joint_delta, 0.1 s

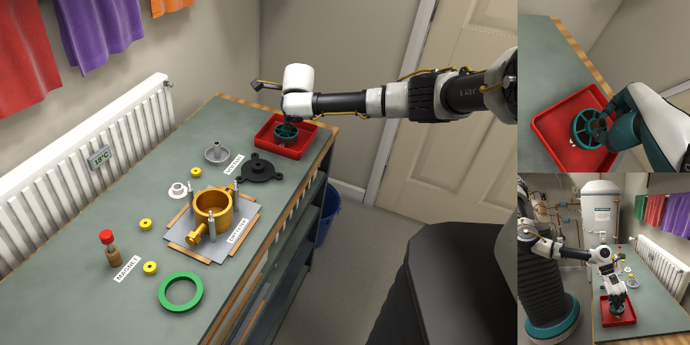R joints -5 55 69 19 -66 87, 300 -723 89, 0 -1 -100, 0 -100 1, 6, tips 15 32 124, 16 61 125, 7 45 63, -10 43 56, -22 42 51. Torso joints 447. Base. Camera 336 234 756, 3 -74 -67, -100 -6 2

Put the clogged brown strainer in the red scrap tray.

R510484482483511494494t501513496i501488496m500500500r500500500l501499501 B500500500
